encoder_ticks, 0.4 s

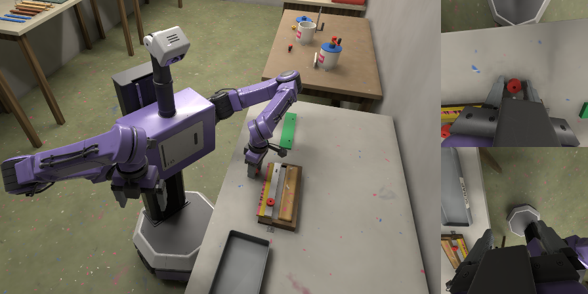R joints 165 57 57 104 73 149 -150, 360 -280 227, 0 0 -100, -72 -69 0, 94. L joints 122 56 79 130 77 111 54, 357 162 16, 0 0 -100, -30 95 0, 42. Torso joints 550. Base. Camera 822 -431 871, -53 48 -70, 66 75 1
3925,2693,2696,3229,2879,3746,338,94,3436,2690,2941,3530,2929,3308,2659,42,550,0,0,2048

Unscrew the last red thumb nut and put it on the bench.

3926,2694,2696,3229,2878,3746,337,94,3461,2684,2948,3515,2945,3330,2573,42,550,0,0,2048
